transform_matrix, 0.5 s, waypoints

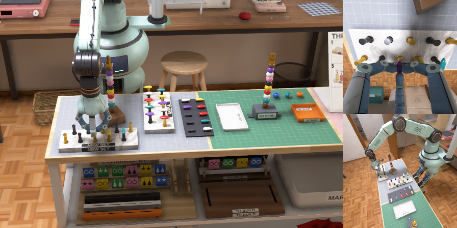R 619 -41 62, -1 0 -100, 48 88 0, 11, tips 0 -15 133, 11 7 133, -11 6 133. Base. Camera 1926 93 965, -84 8 -54, 8 100 1
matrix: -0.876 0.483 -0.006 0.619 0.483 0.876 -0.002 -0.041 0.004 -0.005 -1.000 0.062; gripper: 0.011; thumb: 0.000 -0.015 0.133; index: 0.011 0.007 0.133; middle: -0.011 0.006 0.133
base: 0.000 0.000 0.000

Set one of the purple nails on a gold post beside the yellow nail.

matrix: -0.876 0.483 -0.007 0.618 0.483 0.876 -0.002 -0.040 0.005 -0.005 -1.000 0.054; gripper: 0.000; thumb: 0.000 -0.012 0.130; index: 0.006 0.003 0.129; middle: -0.008 0.004 0.131
